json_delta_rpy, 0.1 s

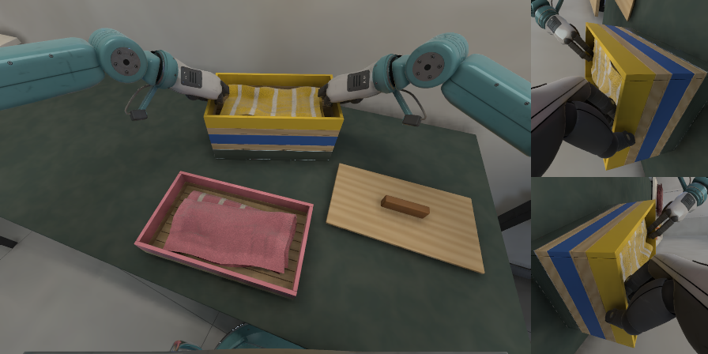R 651 -167 126, 64 -2 -77, 3 100 -1, 2, tips 14 37 124, 19 54 126, 4 54 125. L 659 128 128, 64 -2 -77, 2 100 0, 2, tips 15 -36 124, 22 -53 126, 4 -53 126. Base. Head 0 55. Camera 184 0 468, 58 0 -82, 0 -100 0

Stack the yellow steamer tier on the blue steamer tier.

{"right": {"grip": 0.03, "thumb": {"thumb_x": 0.0, "thumb_y": -1.8, "thumb_z": 0.1}, "index": {"index_x": 0.0, "index_y": 1.4, "index_z": 0.0}, "middle": {"middle_x": -0.1, "middle_y": 1.7, "middle_z": 0.1}}, "left": {"grip": 0.03, "index": {"index_x": -0.2, "index_y": -1.4, "index_z": -0.2}, "middle": {"middle_x": 0.1, "middle_y": -1.8, "middle_z": -0.2}}}
